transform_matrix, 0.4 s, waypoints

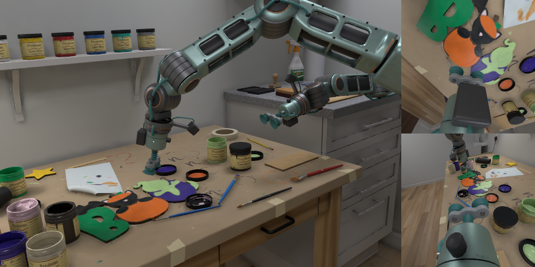R 454 327 175, 15 94 -29, 99 -13 10, 40. L 508 691 111, 17 15 -97, 71 -71 1, 40. Camera -271 1084 443, 79 -55 -27, -59 -81 -5
right matrix: -0.062 0.986 0.152 0.454 0.304 -0.126 0.944 0.327 0.951 0.105 -0.292 0.175; gripper: 0.040
left matrix: 0.688 0.706 0.168 0.508 0.689 -0.709 0.152 0.691 0.226 0.011 -0.974 0.111; gripper: 0.040

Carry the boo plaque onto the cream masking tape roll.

right matrix: 0.049 0.962 0.267 0.453 0.193 -0.272 0.943 0.361 0.980 0.005 -0.199 0.152
left matrix: 0.688 0.706 0.168 0.508 0.689 -0.709 0.151 0.691 0.226 0.012 -0.974 0.110
